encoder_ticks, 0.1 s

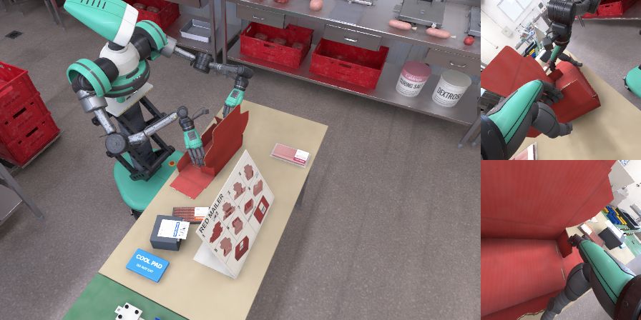R joints 47 20 -51 101 7 -103 84, 537 -84 862, 6 9 -99, 80 -61 -1, 96, tips 17 -36 107, 21 130 106, 3 131 108, -13 131 104, -31 125 83. L joints 61 27 -30 71 83 -94 -62, 567 145 949, 1 -10 -100, -3 99 -10, 55, tips 14 -12 125, 21 -82 126, 5 -82 126, -13 -82 122, -28 -84 109. Torso joints 248. Base. Camera 1261 -934 2119, -33 56 -77, 86 51 1
2586,2277,1469,3196,2132,878,3008,96,17,-36,107,21,130,106,3,131,108,-13,131,104,-31,125,83,2741,2360,1705,2861,2997,983,1346,55,14,-12,125,21,-82,126,5,-82,126,-13,-82,122,-28,-84,109,248,0,0,2048

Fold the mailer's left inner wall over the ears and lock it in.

2595,2241,1479,3139,2135,861,3034,96,18,-34,108,18,119,113,5,129,109,-13,131,104,-31,125,83,2768,2341,1695,2808,2989,979,1319,55,15,-12,125,21,-81,126,4,-82,125,-13,-82,122,-28,-84,109,248,0,0,2048
